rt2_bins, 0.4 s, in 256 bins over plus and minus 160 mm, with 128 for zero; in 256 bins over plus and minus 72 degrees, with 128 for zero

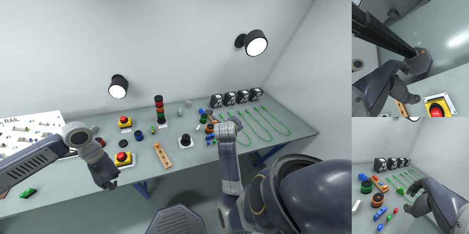R 424 -380 1012, 31 -15 -94, 36 -90 26, 28, tips 15 26 124, 24 68 125, 7 69 125, -10 40 66, -21 39 59. L 337 208 992, 32 -1 -95, 93 19 31, 70, tips 15 -4 125, 23 -89 126, 6 -89 125, -10 -40 66, -22 -39 59. Base. Camera 110 -19 1517, 66 -17 -73, -25 -97 0

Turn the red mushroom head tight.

1 128 128 128 128 128 128 182 128 128 128 128 128 128 128 128 128 128 128 128 128 128 128 128 128 128 128 128 128 69 128 128 128 128 128 128 128 128 128 128 128 128 128 128 128 128 128 128
